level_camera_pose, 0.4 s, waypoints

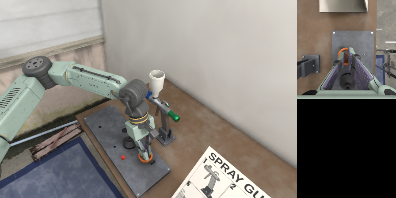R 19 566 337, 19 95 -24, -78 0 -63, 9. Base. Camera 1466, 3 67 74, 100 -5 0
R505642334519595476422500437009 B500500500

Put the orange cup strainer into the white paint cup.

R506606344523595480433500425007
